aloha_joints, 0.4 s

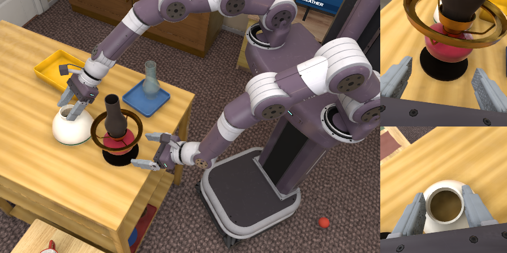R joints 15 71 10 57 92 18 69, 718 -297 889, 70 13 -70, 18 -98 0, 56. L joints -19 47 64 52 146 49 11, 544 -78 856, 61 -65 -45, -73 -68 0, 94. Torso joints 758. Base. Camera 718 433 1752, -32 -48 -81, -89 45 8
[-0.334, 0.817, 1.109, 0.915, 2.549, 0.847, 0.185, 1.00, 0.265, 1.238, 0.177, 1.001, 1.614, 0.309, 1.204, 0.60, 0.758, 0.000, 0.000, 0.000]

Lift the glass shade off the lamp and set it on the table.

[-0.333, 0.823, 1.103, 0.914, 2.547, 0.846, 0.187, 1.00, 0.263, 1.252, 0.181, 0.986, 1.623, 0.308, 1.195, 0.51, 0.757, 0.000, 0.000, 0.001]
